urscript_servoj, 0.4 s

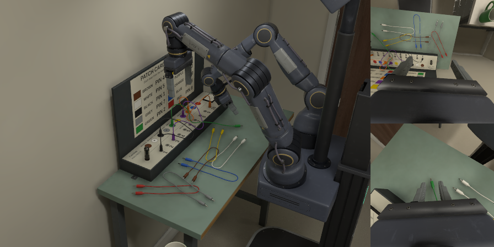R joints -16 51 -9 86 -26 83 -12, 427 -198 102, -46 -36 -81, -62 78 1, 32. L joints 15 17 34 63 -29 111 10, 434 282 433, -7 -1 -100, 1 100 -1, 100. Torso joints 517. Base. Camera -248 1397 1110, 43 -73 -53, -86 -51 0
servoj([-0.2755, 0.8902, -0.1528, 1.5029, -0.4623, 1.4450, -0.2123]) # right
rq_move(180) # right
servoj([0.2630, 0.2902, 0.5949, 1.1001, -0.4999, 1.9381, 0.1772]) # left
rq_move(23) # left
set_torso([0.517])
set_base([0.000, 0.000, 0.0000])

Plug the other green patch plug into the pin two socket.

servoj([-0.2708, 1.0701, -0.1811, 1.4523, -0.5258, 1.4612, -0.2221]) # right
servoj([0.2636, 0.2891, 0.5950, 1.1015, -0.4992, 1.9379, 0.1773]) # left
set_base([0.000, 0.000, -0.0002])
